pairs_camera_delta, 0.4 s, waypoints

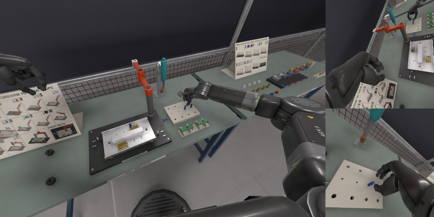R 154 -43 758, -1 61 79, -16 -78 60, 22, tips 15 28 124, 24 65 125, 7 66 125, -10 40 66, -22 39 59. L -425 -66 397, 0 68 73, -44 66 -61, 12, tips 15 -33 125, 24 -60 126, 6 -61 125, -10 -40 66, -22 -39 60. Base. Head -9 47. Camera 617, 0 -68 -73

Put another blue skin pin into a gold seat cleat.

R: position x=-3 y=+25 z=+27 rotation rx=+0.1 ry=+0.1 rz=+0.1 grip=+1 thumb thumb_x=+0 thumb_y=+0 thumb_z=+0 index index_x=+0 index_y=+0 index_z=+0 middle middle_x=+0 middle_y=+0 middle_z=+0 ring ring_x=+0 ring_y=+0 ring_z=-1 little little_x=+0 little_y=+0 little_z=+0 | L: position x=+0 y=+0 z=+0 grip=-1 thumb thumb_x=+0 thumb_y=+0 thumb_z=+0 middle middle_x=+0 middle_y=+0 middle_z=+0 ring ring_x=+0 ring_y=+0 ring_z=+0 little little_x=+0 little_y=+0 little_z=-1 | base forward=+0 left=+0 turn_left=+0.0
